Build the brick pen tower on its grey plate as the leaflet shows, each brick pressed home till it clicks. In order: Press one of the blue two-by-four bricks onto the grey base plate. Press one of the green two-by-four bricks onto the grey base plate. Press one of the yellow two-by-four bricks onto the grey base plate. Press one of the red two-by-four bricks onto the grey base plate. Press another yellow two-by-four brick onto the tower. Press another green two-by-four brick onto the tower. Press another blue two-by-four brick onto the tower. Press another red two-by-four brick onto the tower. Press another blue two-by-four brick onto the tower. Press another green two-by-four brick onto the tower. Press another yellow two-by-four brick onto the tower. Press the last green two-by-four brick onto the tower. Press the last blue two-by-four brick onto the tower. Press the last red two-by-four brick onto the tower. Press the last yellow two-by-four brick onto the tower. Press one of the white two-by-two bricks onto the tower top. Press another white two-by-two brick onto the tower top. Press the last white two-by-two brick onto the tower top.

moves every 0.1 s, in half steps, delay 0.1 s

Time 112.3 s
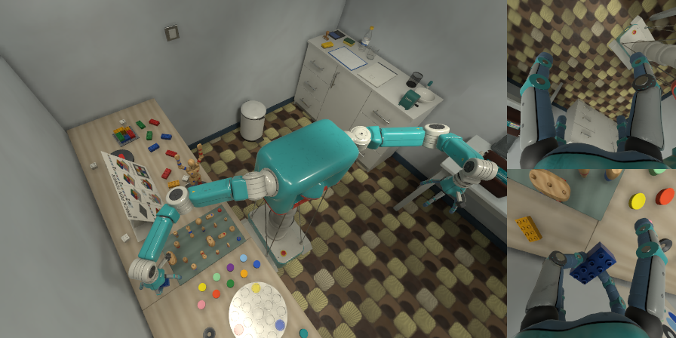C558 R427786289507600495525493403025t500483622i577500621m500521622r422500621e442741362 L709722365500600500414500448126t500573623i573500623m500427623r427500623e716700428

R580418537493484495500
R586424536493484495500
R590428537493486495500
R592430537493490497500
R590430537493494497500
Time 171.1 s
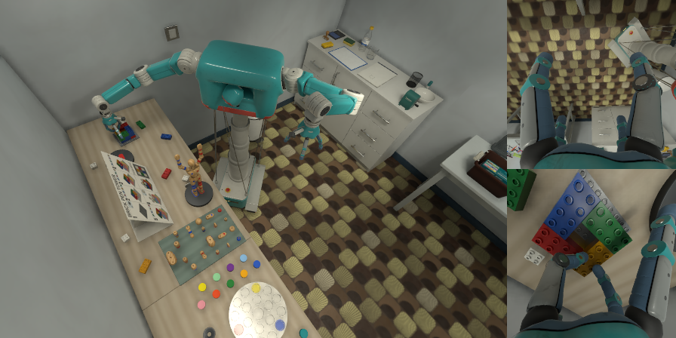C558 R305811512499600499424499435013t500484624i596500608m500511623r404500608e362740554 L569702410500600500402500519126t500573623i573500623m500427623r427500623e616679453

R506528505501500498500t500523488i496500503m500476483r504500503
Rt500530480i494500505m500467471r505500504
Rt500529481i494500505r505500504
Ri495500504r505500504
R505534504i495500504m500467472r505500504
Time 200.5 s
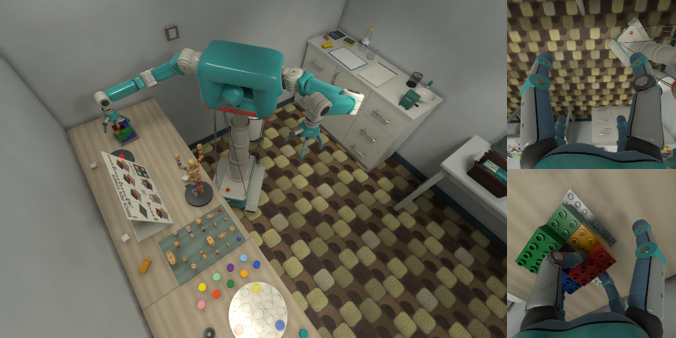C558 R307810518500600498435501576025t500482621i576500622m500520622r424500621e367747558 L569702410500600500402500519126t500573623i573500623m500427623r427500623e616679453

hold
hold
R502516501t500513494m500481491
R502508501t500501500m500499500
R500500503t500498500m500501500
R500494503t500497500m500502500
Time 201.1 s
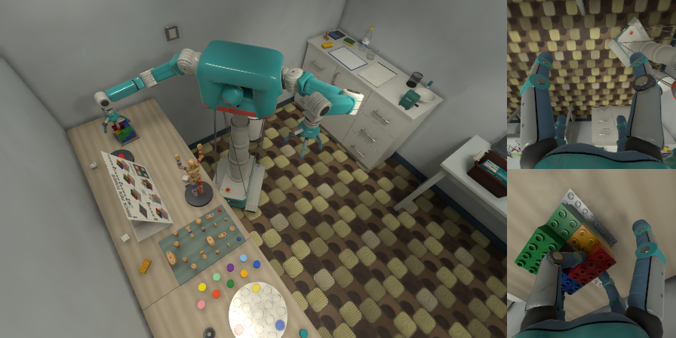C558 R307810518500600499435501576027t500480622i576500622m500521622r424500621e367747558 L568702410500600500402500519126t500573623i573500623m500427623r427500623e616679453

R502482501t500497500m500502500
R502470501499500502500t500492500i506500497m500508500r494500497
R500466500t500490501i513500493m500510501r489500494
R500458503t500491501i514500492r488500493
R507430511502496501500i513500491r489500493e491470534
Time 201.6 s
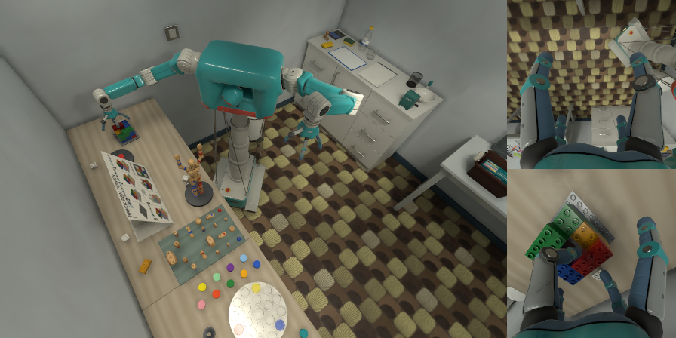C558 R307804518500600498435501576045t500471622i583500618m500529623r418500618e367746561 L568701410500600500402500519126t500573623i573500623m500427623r427500623e616679453

R517400521502492501500i509500493m500503500r490500493
R527390534499488502500i507500495r492500494
R533392543499486502500t500499500r494500495
R533394549500482503500i503500498e509444570
R533396549501480506500e508422575
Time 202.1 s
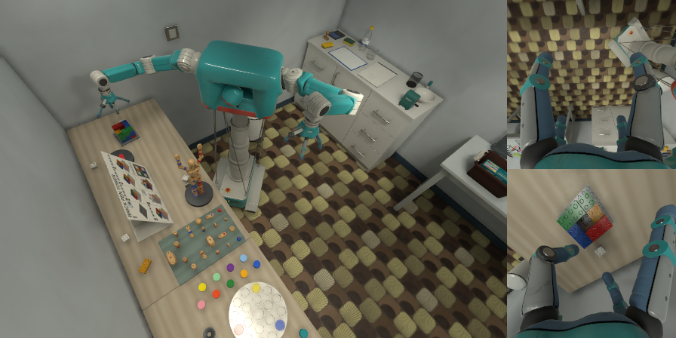C558 R313778526497600498427499569052t500467623i596500609m500533623r405500610e366737574 L568701410500600500402500519126t500573623i573500623m500427623r427500623e616680453

R531394544501478506500e510418566
R525390540504474505500
R513388535505470506500
R498386532505466506500
R480388522508460506500
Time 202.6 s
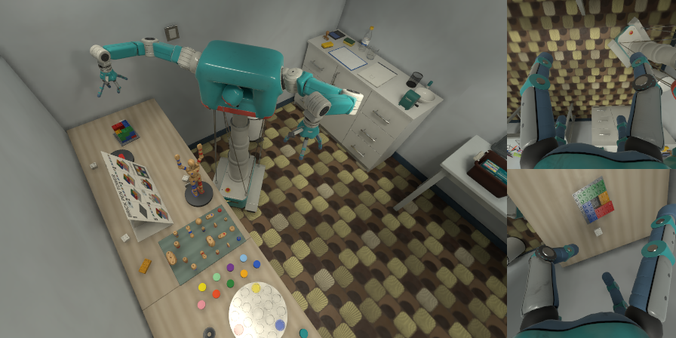C558 R319748537491600499413493548053t500467623i596500608m500533623r404500608e369718589 L568701410500600500402500519126t500573623i573500623m500427623r427500623e616680453

R461392511511456509500
R441404492517452508500
R428418475522450504500
R436438468522458502500
R454458472518472503500
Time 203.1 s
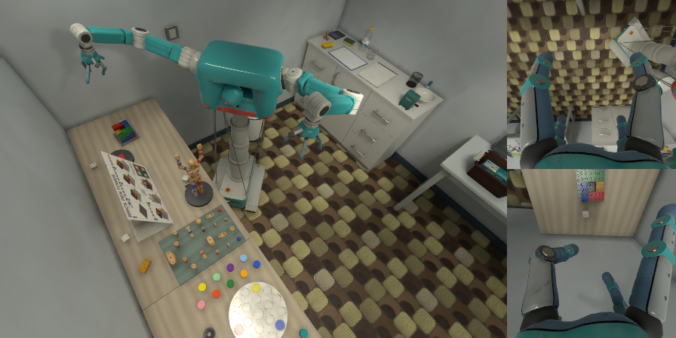C558 R305722536485599508401484506053t500467623i596500608m500533623r404500608e362701580 L568701410500600500402500519126t500573623i573500623m500427623r427500623e616680453

R478478486510486503500
R494492498
hold
hold
B500500501
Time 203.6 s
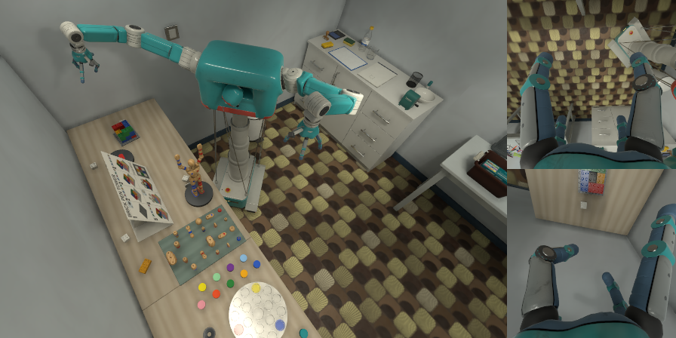C558 R301718533483598512402483495053t500467623i596500608m500533623r404500608e359694573 L568701410500600500402500519126t500573623i573500623m500427623r427500623e616680453

B499500509
B498500523
R502498501 L502498504 B497500541
R501498498 B496501554
R501498496500498500500 L503498500 B496502565
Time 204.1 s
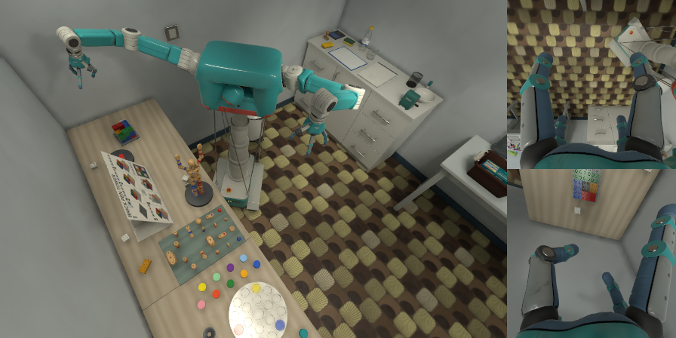C558 R301719518482598511402483488053t500467623i596500608m500533623r404500608e356694565 L577701417500600500401500512126t500573623i573500623m500427623r427500623e620680460

R501498496 L503498500 B496502571
B495503571
B495505566
B496507558
B497508546
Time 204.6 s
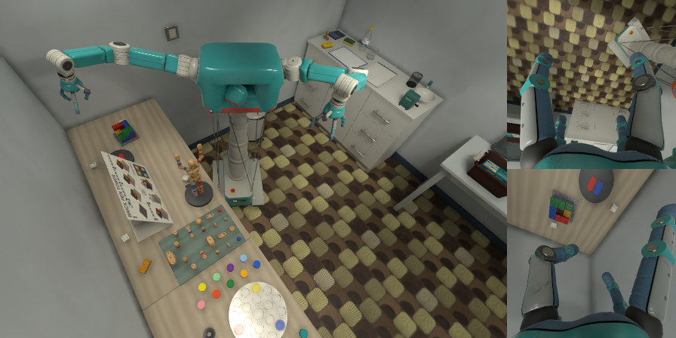C558 R308719475480598506408483465053t500467623i596500608m500533623r404500608e351694534 L600701440500600500401500489126t500573623i573500623m500427623r427500623e632680492

R500496500 B498509530
L499498498 B500510513
R496500505 L496498498 B505511507
B513511509
B522511509
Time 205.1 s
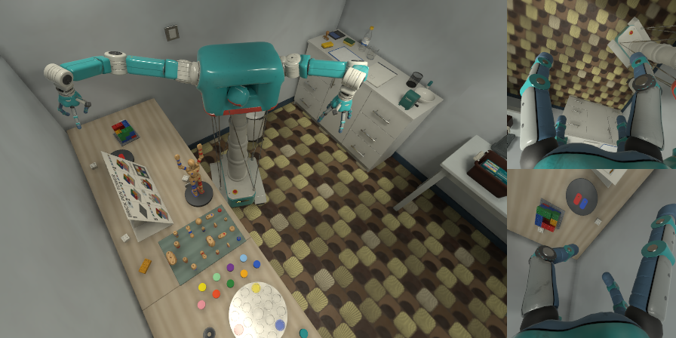C558 R315719453479598504412483455053t500467623i596500608m500533623r404500608e352694515 L610701450500600500402500478126t500573623i573500623m500427623r427500623e636680506

B531510508
B539509514
L497496499 B546509521
R504496498 L503498501 B552510527
B557509533
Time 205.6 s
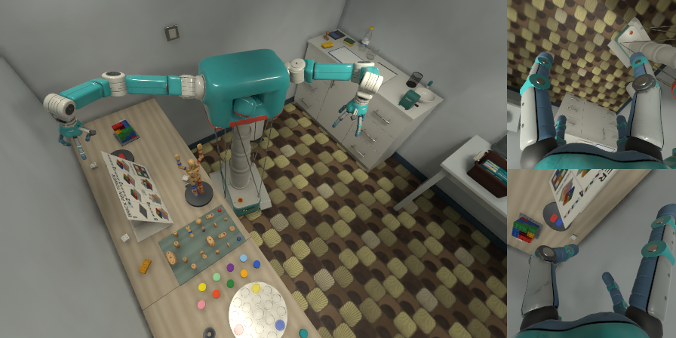C558 R334719409479598501419483444053t500467623i596500608m500533623r404500608e361694478 L626701443500600500406500466126t500573623i573500623m500427623r427500623e644680504

R503496497 B562509537
B565510539
B566510540
B566510540
B565510537
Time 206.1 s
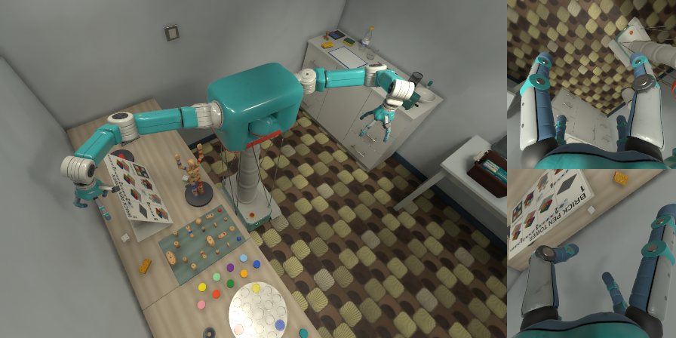C558 R375718341479598497432483428053t500467623i596500608m500533623r404500608e386694416 L654701437500600500415500447126t500573623i573500623m500427623r427500623e658680501

B562511534
B559512531
R500498502 B555512527
B549513521
B542513514
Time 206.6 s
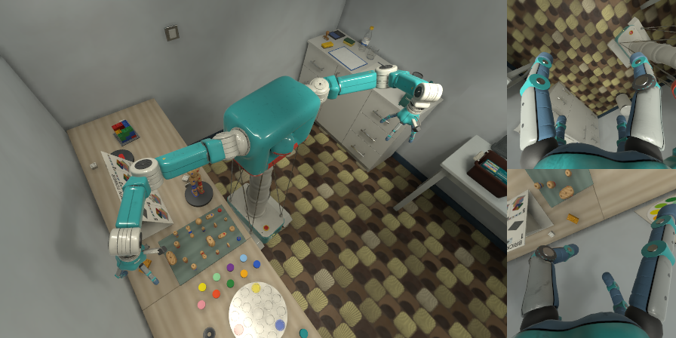C558 R424719288480598493448483416053t500467623i596500608m500533623r404500608e421694362 L678702436500600500428500431126t500573623i573500623m500427623r427500623e670680500

R494498504 L496496500 B534514507
B526515500
B518516492
hold
hold
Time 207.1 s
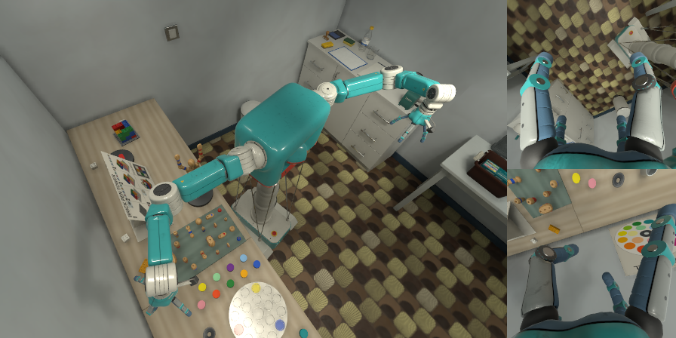C558 R446719269480598491454483413053t500467623i596500608m500533623r404500608e441694339 L689702435500600500433500426126t500573623i573500623m500427623r427500623e676680499

hold
R500496500500500500500
L504500498
hold
hold
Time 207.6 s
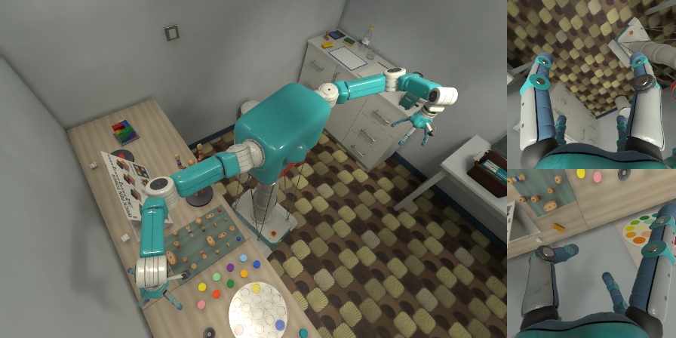C558 R440719273480598492451483414053t500467623i596500608m500533623r404500608e438694344 L689702431500600500430500428126t500573623i573500623m500427623r427500623e679680495

hold
hold
hold
B500500500
R498506502e503526494 L498506502e500510500
